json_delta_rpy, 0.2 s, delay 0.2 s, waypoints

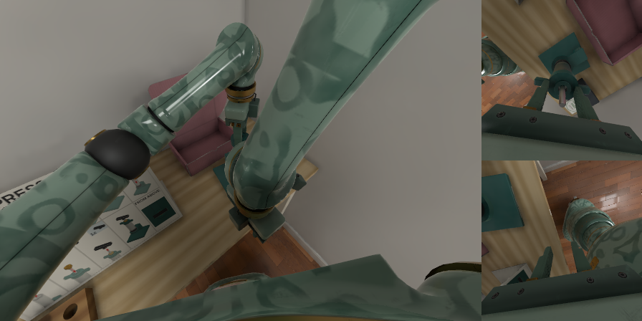R 252 -58 987, -1 0 -100, -90 -44 1, 36. L 486 -78 1048, 0 0 -100, 91 -41 0, 48. Base. Camera 140 -14 1369, 61 -11 -78, -18 -98 0

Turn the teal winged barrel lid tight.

{"right": {"position": {"x": -0.2, "y": 0.4, "z": 0.2}}, "left": {"position": {"x": 0.0, "y": 0.0, "z": 4.7}, "rotation": {"roll": 0.4, "pitch": 0.3, "yaw": 28.1}}}
